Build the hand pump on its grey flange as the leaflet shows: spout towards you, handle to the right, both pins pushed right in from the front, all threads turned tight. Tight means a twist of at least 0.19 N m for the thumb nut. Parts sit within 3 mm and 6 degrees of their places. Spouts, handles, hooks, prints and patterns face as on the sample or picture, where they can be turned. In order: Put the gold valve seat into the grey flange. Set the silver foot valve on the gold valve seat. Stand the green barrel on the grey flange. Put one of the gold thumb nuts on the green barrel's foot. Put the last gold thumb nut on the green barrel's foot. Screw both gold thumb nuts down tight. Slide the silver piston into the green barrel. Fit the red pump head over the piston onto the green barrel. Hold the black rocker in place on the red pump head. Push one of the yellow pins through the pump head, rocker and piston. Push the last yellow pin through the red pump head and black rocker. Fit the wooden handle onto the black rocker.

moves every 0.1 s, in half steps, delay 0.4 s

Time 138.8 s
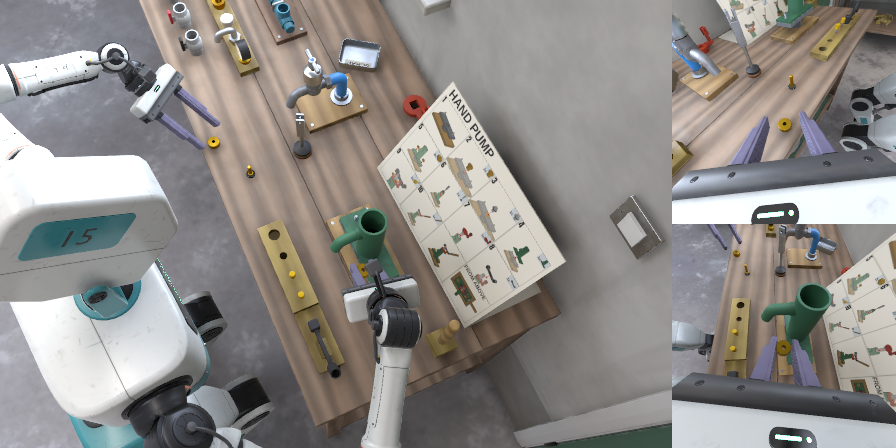C568 R524809352484577562597501523027e514786244 L435833440568564465454500411056e328768424

R498514501
hold
R500500500
hold
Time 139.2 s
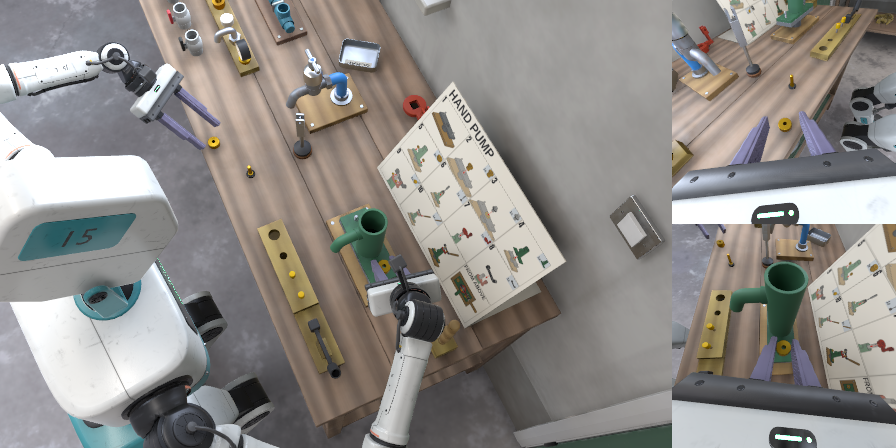C568 R531817355485577563597500522027e514788246 L435833440568564465454500411056e328768425

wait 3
R500502500 L500502500
R500506500 L502506499
R499510498 L504510499
R499510498 L504510499
R500510500 L504510499
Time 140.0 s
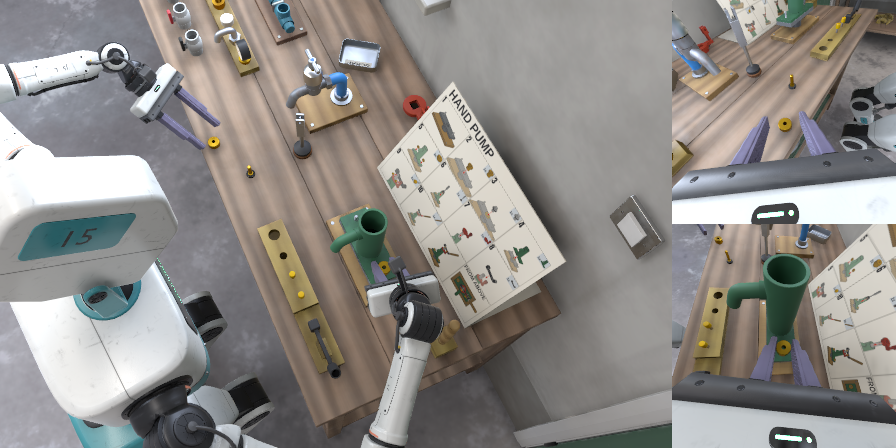C568 R531818355486577563597500522027e514789246 L435833440568564465454500411056e328768425

R500510500 L505510496
R498510501 L505508496
R500510500 L504508499
R500506500500500497510 L504510499
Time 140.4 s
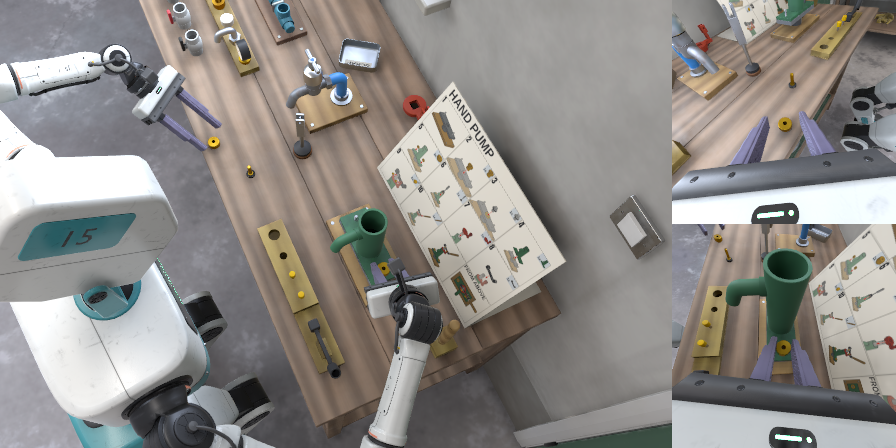C568 R531820355486577563597500522027e513789246 L436835439568564465454500411056e329768426

R500502500500500500503 L503510498e505490506
L503510498e505490506
L504510499e505490506
R501502502500500500500 L504506499e504492505
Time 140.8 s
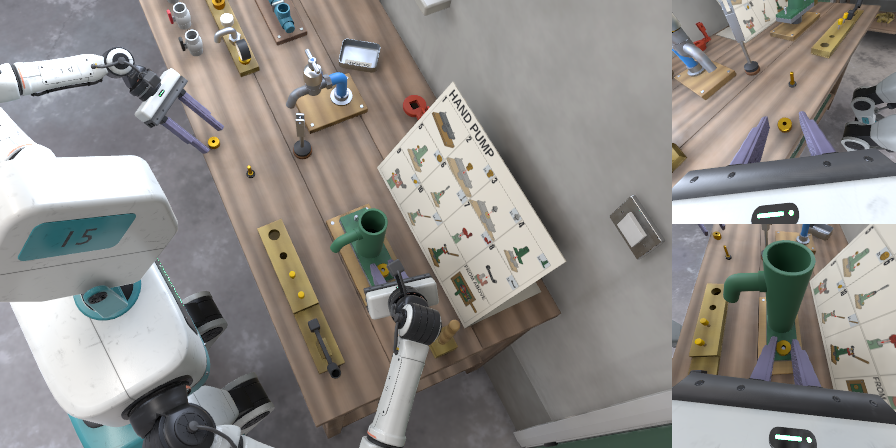C568 R531822355486577563597500522027e513790245 L437837439568564465455500411056e330767427

hold
hold
L500500500
L500500500500500500461
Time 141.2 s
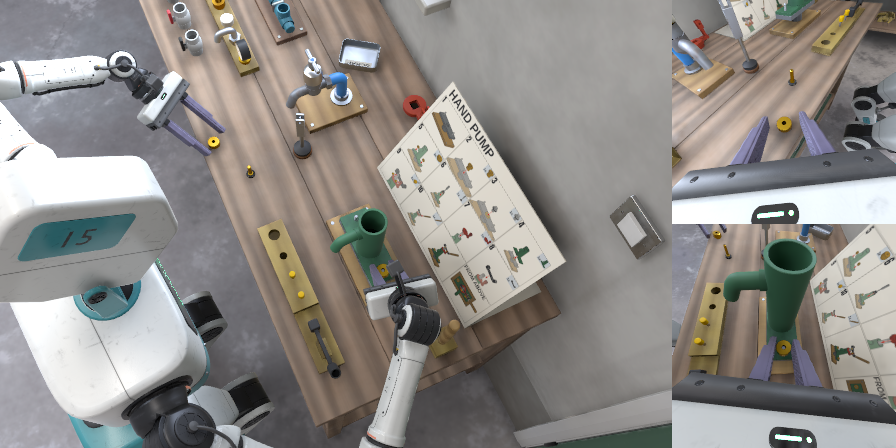C568 R531822355486577563597500522030e513790246 L437839439568564465455500411056e332765428

hold
L500500500
hold
hold
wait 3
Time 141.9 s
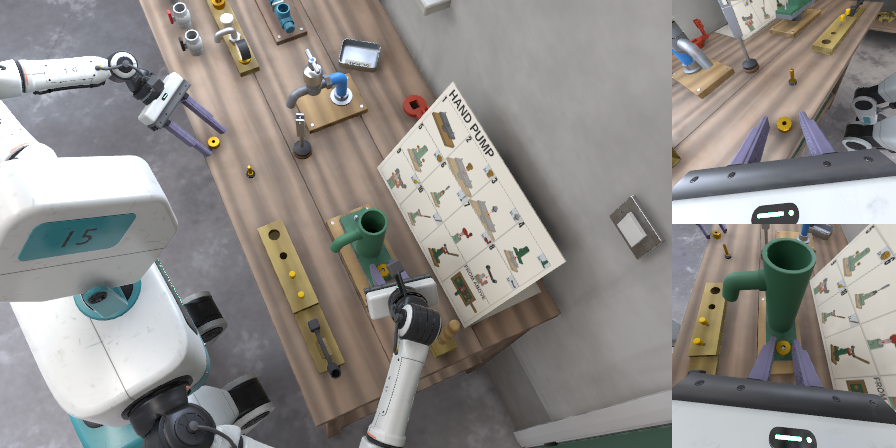C568 R531822355486577563597500522030e513790246 L438839438568564465455500411046e332765428

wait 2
L503482498
L511464492
R499500498 L535452476500504500500
L557450459500508500500
L572454453500510500500
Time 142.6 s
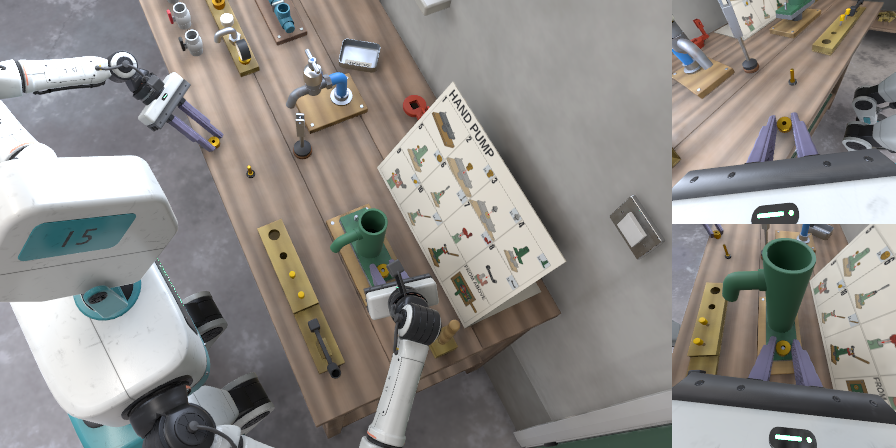C568 R531822355486577563597500522030e513790246 L438839438568564465455500411027e331765428

L580460449499510498500
L581462448499512498500
L582462450502512499500
L583462454502512499500
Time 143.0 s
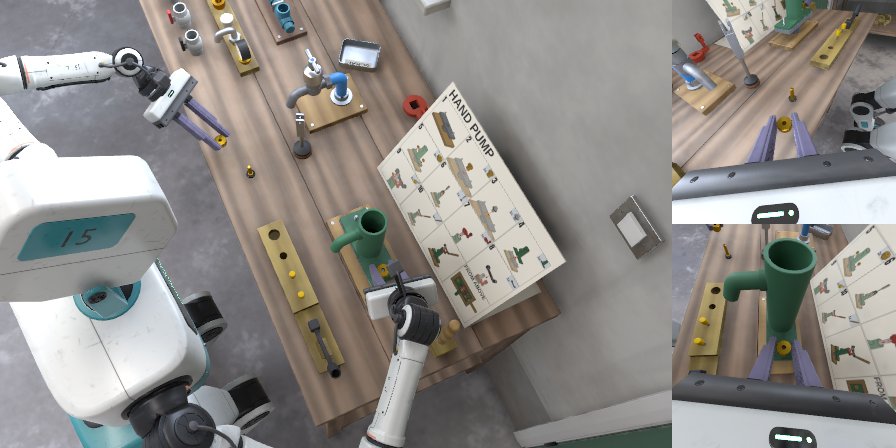C568 R531822355486577563597500522030e513790245 L447829432567565463451500413027e336763432

L584462456499510498500
L586464457499510498500e593476530
L587466456500512500500e595470526
L588470458502512499500e602472518
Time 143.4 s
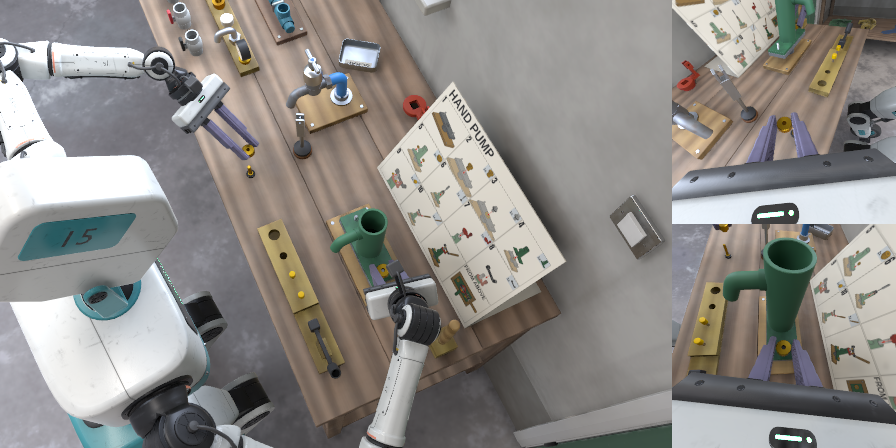C568 R531823355486577563597500522030e513790245 L465820421563565457443500418027e352760442

L587474456499512498500
L586478452499510498500
L583486444502508499500
L578494438502508499500
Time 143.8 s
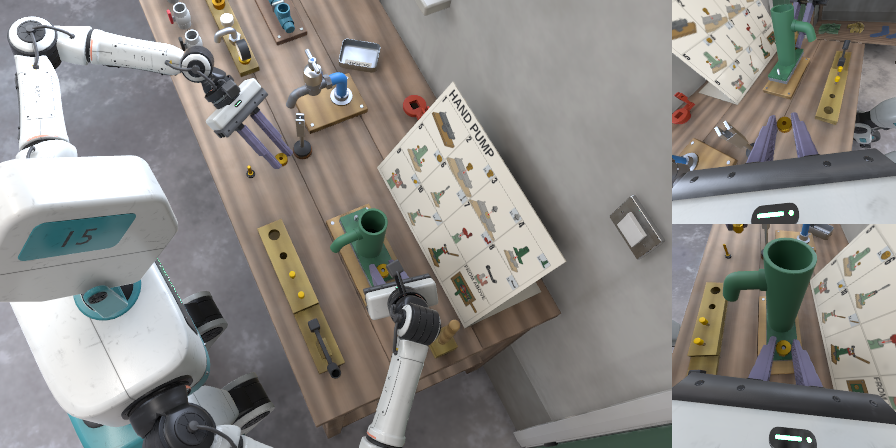C568 R531823355486577563597500522030e513790246 L484813411558565451436500423027e374754447

L575500433499506498500
L569510432499504498500e583494480
L560518437502504499500
L542526456
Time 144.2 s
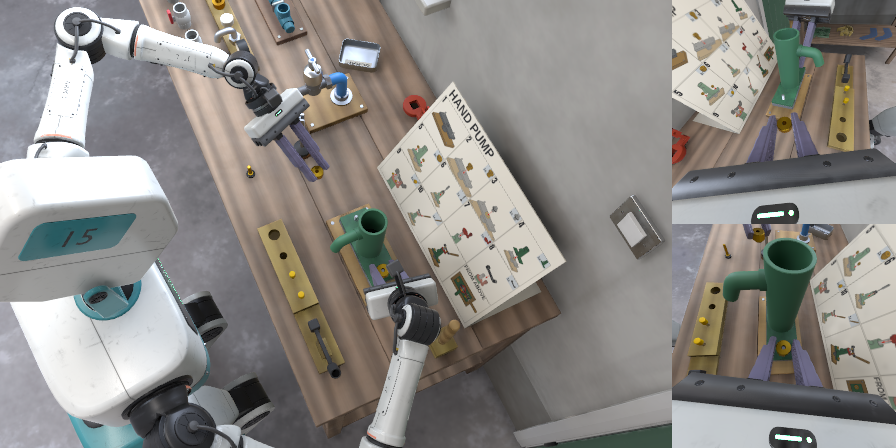C568 R531822355486577563597500522030e513790246 L503809399554565447430500429027e396751447

L523534475
L511532492499500498500
L502524499
L498512501
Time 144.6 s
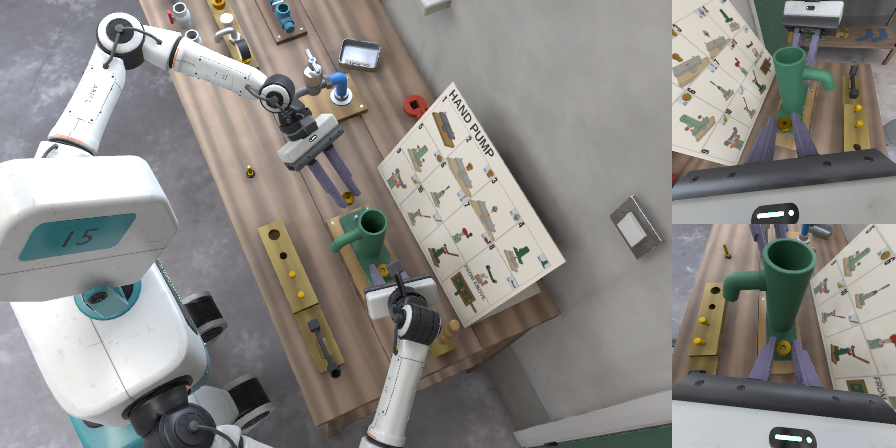C568 R531822355486577563597500522030e513790246 L517812385552565444427500432027e413751442

hold
hold
hold
hold
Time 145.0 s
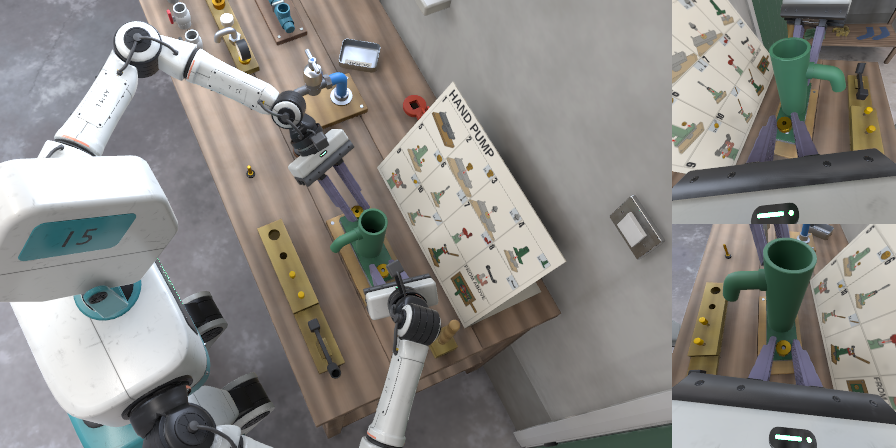C568 R531823355486577563597500522030e513790246 L519818383553564444427500432027e414754441

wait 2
L500502500
L500506497
L500510497
L499510498
L500510500
L500510500
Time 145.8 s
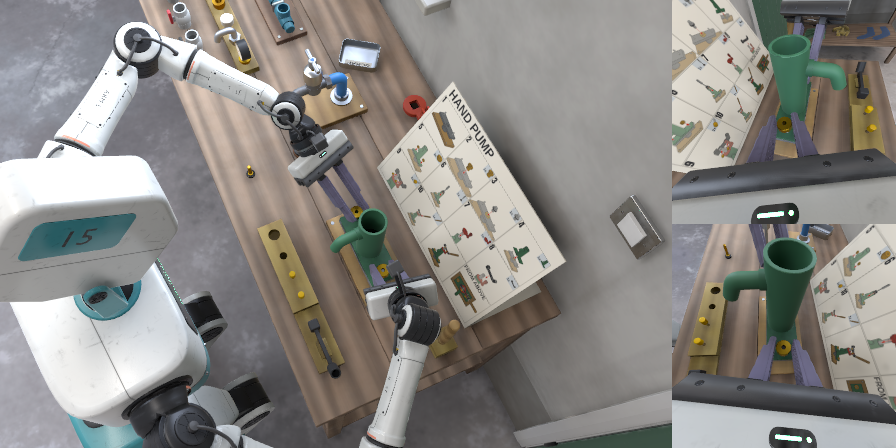C568 R531822355486577563597500522030e513790245 L519818383553564444427500432027e415754441

L500510500
L500510500
L500508500500500500510
hold
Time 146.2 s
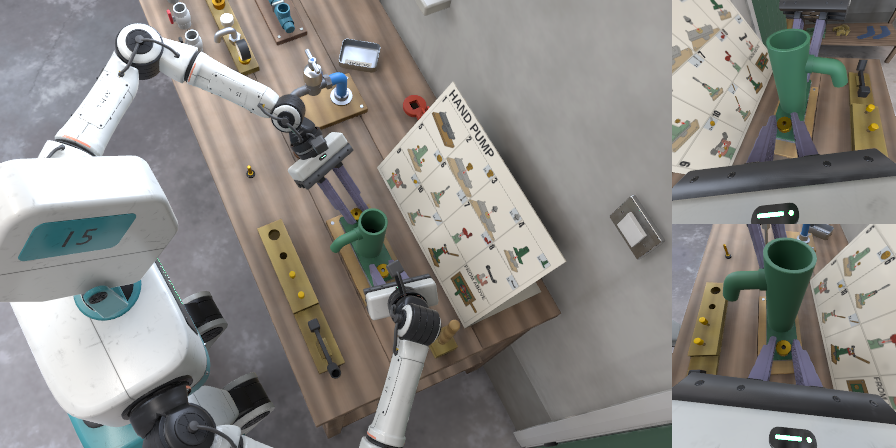C568 R531822355486577563597500522030e513790245 L519821383553564444427500432027e415756441

hold
hold
hold
L500500500500500500492
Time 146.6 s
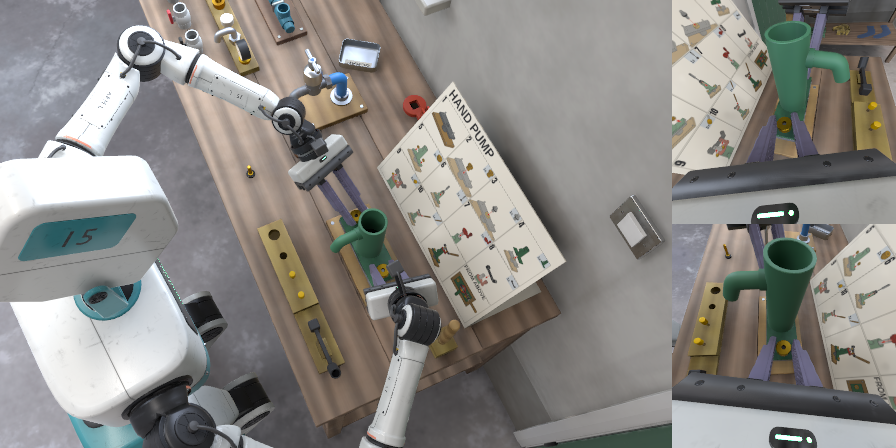C568 R531822355486577563597500522030e513790245 L519822383553564444427500432027e415757441

hold
hold
hold
R501506484 L494506512
R501512472 L489510521
